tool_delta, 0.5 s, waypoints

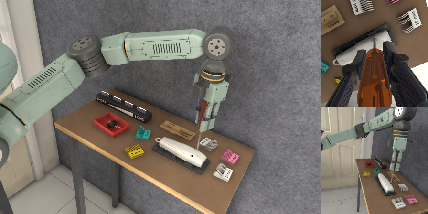R 170 451 631, 3 100 2, 51 0 -86, 25. Camera 1406, 5 55 84, 100 -9 0

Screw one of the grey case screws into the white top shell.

R501501507495500642491
